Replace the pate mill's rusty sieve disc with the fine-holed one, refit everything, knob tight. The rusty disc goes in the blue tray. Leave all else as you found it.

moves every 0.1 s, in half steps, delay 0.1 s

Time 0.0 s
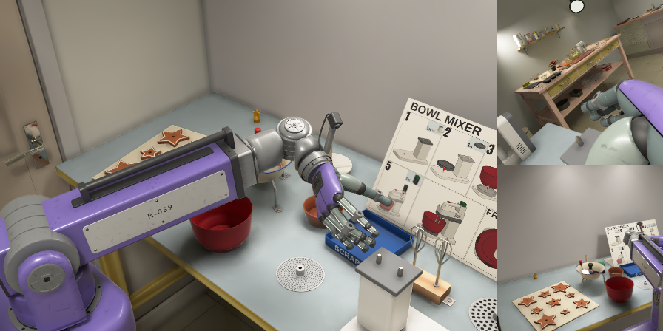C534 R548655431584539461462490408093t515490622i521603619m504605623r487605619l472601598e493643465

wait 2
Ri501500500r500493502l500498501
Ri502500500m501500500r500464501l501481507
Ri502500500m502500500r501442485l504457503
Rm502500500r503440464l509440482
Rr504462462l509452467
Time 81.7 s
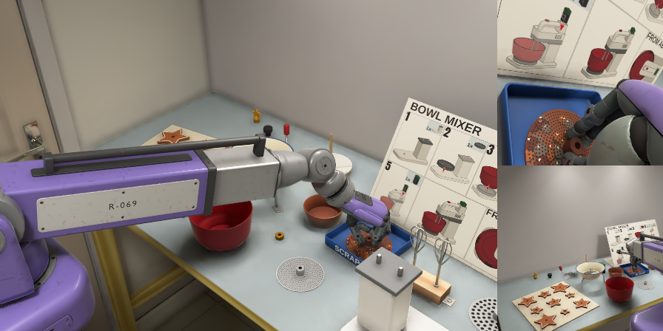C534 R554704474503600497600496493012t515534622i524561623m507560624r492528565l483531557e502649463

R500498500500502500500t500499500
R500498500500504500500t500495499i500505500m500505499r500500501
Rt500492499i500507500m500509499r500501506l500500502
R498490499t500494500i500506500m500507500l500500509
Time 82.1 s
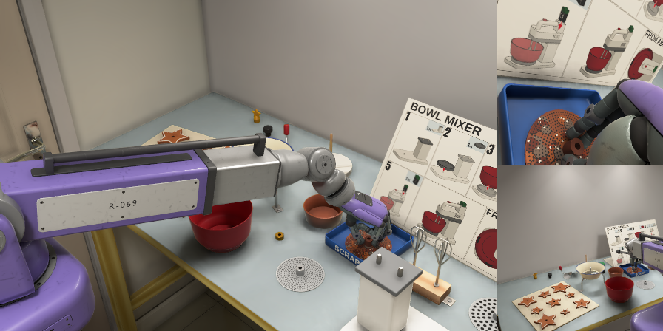C534 R554704474503600497600497491018t515530622i524564623m507563623r492528566l483531557e502649463

R498478499500502500500t500497500r499502508l499501507
R495466497500504500500i500501499r499502507l499501507
R485460494500508500500
R464464482503522499500r500501503l500501506
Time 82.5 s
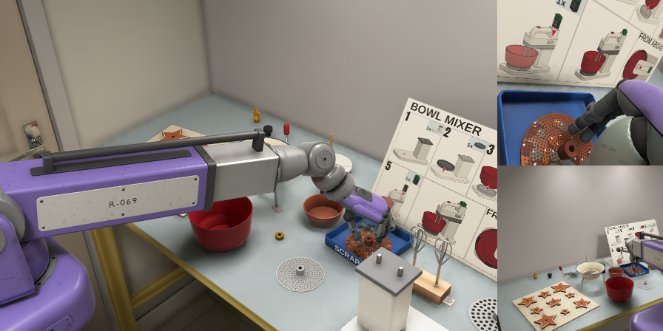C534 R554700474503600497599496489028t515526622i524568624m507569623r492530574l482531565e502646463

R443470471503540499500
R429480463502558501500r500500501l500501502
R423488457503570502500l500500501
R423494457503576502500l500500501
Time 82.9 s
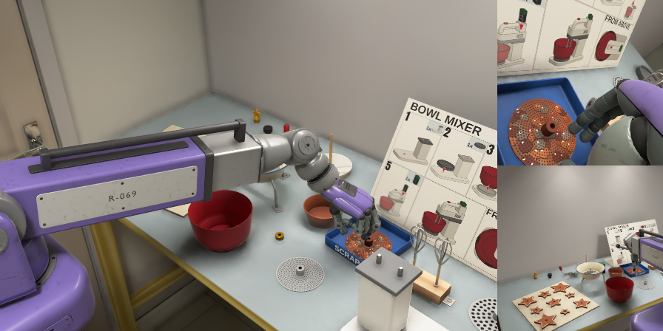C534 R544694469503600498594497465028t515526622i524569623m507569623r492531578l482532570e493641464

R423496457502578501500
R422500459501576503500
R423504457503572504500
R434510463500556504500
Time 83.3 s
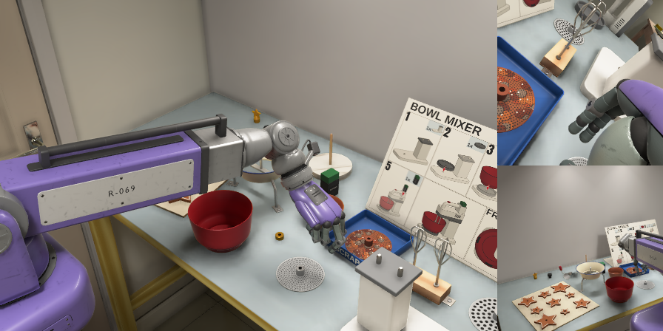C534 R526694459502600500558499418028t515526622i524569623m507569623r491531578l482532570e485640467

R446516470500540504500
R465520481501524503500
R483518490499512502500
R495510497499504502500
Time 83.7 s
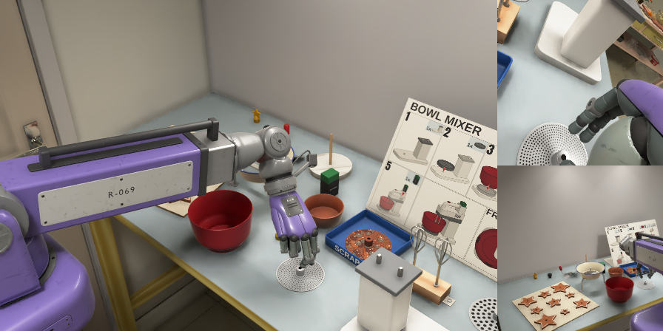C534 R516697454501600500535500406028t515526622i524569623m507569623r491531578l482532570e482643465

hold
hold
hold
R498512499
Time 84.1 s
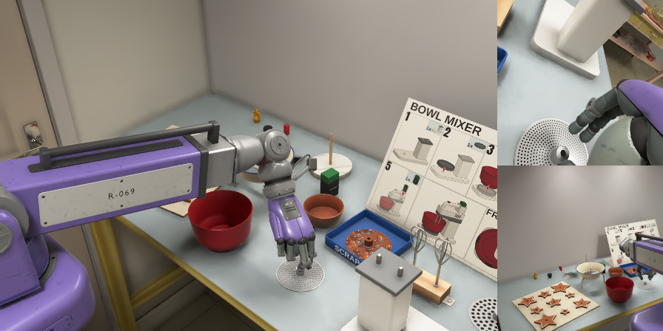C534 R516698454500600500535500406028t515526622i524569623m507569623r491531578l482532570e482643466

R498524499
R500530500
R500528500
R498522499
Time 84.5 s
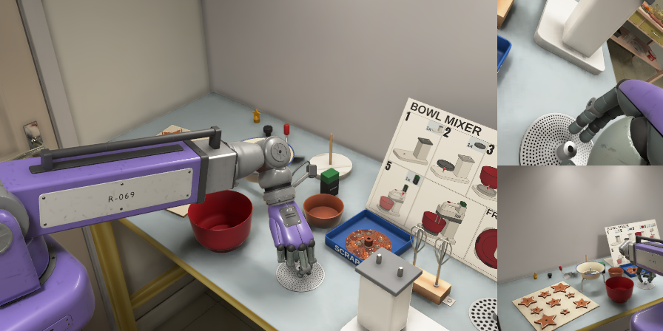C534 R516702454500600500535500406028t515526622i524569623m507569623r491531578l482532570e482646466

R499514497
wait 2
Rt500501500i500502500m500499499
Rt501506499i499499500m500496499r500500498l501500499
Rt500500501i500501500m499500500r500501500l500500501
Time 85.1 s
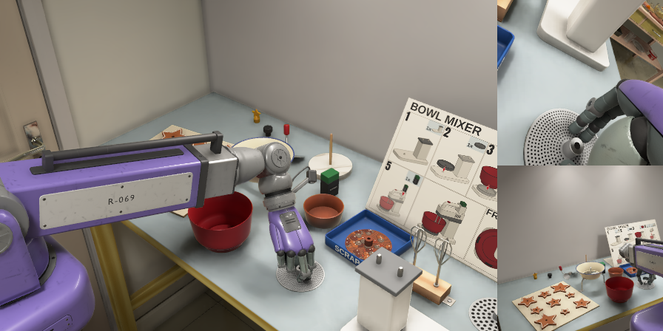C534 R516705454500600500535500406028t515526622i524569623m507569623r491531578l482532570e482649466

Rt500502500i500498500m500498500r499500500
Rt500503501i500498501m500496501r500500501
hold
Rt500504500i500496500m500496500r500500499
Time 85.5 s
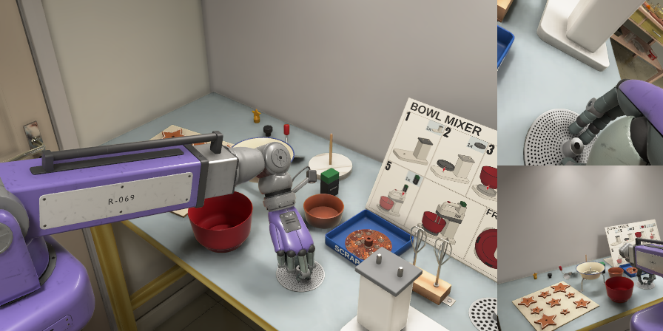C534 R516705454500600500535500406021t515530622i524568623m506565623r491531579l481532571e482649466

R500500500t500505500i500493499m500494500r500500499
Rt500505500i500492499
Rm500495500
Rt500501499i500501500m500498499
